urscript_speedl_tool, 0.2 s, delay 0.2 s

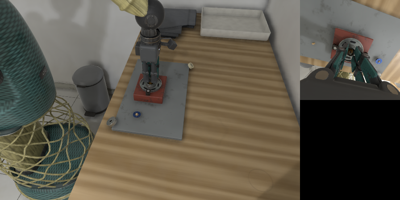R -9 509 592, 0 100 0, -20 0 -98, 20. Camera 601, -2 74 68, 100 3 0

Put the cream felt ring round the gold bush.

speedl(in_tool([0.125, -0.137, -0.075, 0.00, -0.41, -0.02]), a=5)
rq_move(159)
